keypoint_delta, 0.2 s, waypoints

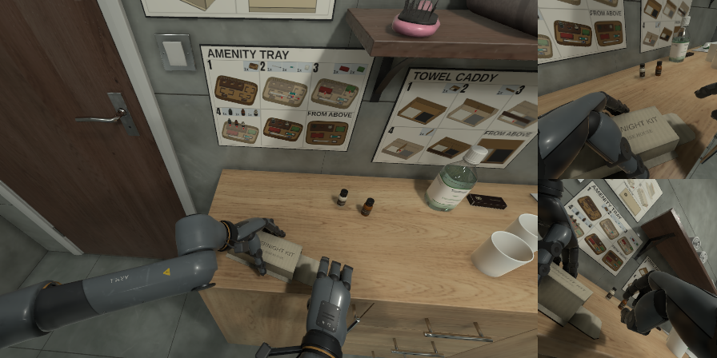R 124 520 210, 28 71 65, 26 -71 66, 5, tips 19 45 119, 27 83 127, 6 50 102, -14 57 100. L 5 556 298, 49 85 -20, -37 -1 -93, 95, tips 17 10 123, 29 -101 125, 6 -103 125, -18 -103 121. Base. Camera 1387, 0 71 71, 100 0 0

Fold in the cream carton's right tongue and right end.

R500500500499503497501497503t499494504i500497499m500501504r500502503 L500500500502500505498500495t500495501i500501500m500503500r500502500 B500500500
